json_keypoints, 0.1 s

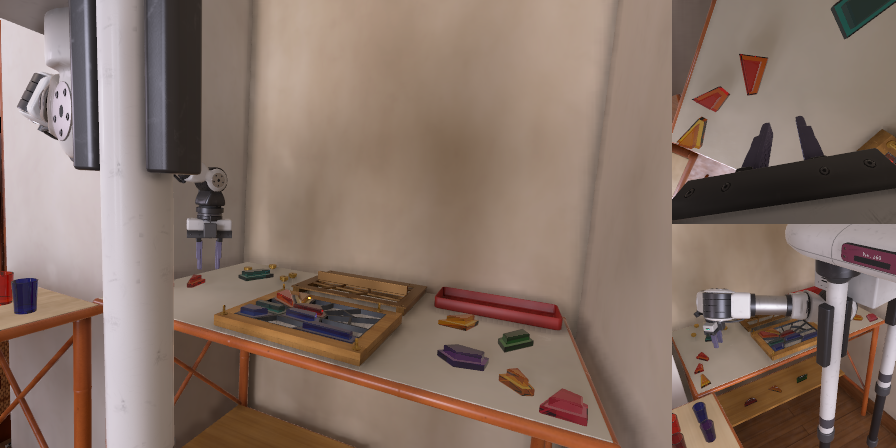R 733 218 74, 0 0 -100, 61 -79 0, 33. Base. Camera -113 -375 297, 96 28 -10, 29 -96 6
{"arm": {"points": [733.2, 218.3, 193.8, 716.7, 239.1, 73.8, 749.4, 197.1, 73.8]}, "base": [0.0, 0.0, 0.000]}

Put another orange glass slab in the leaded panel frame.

{"arm": {"points": [766.1, 261.4, 192.0, 752.7, 284.4, 72.0, 779.8, 238.6, 72.0]}, "base": [0.2, 0.0, 0.000]}
